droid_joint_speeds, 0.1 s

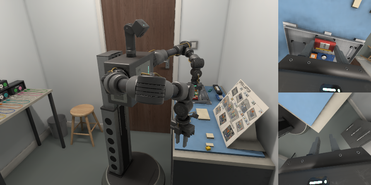R joints 109 37 -117 121 -69 4 103, 454 -259 904, 0 0 -100, 93 -36 0, 31. L joints 109 62 -125 123 -70 -3 74, 401 410 863, 0 0 -100, -96 -27 0, 65. Torso joints 697. Base. Camera 597 -988 1509, -41 82 -40, 90 44 -4

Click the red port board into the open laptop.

[0.00, 0.00, 0.00, -0.01, 0.00, 0.00, -0.01, 0.72, -0.02, -0.02, 0.00, -0.02, 0.01, 0.00, 0.00, 0.47, 0.000, 0.000, 0.000, 0.00]
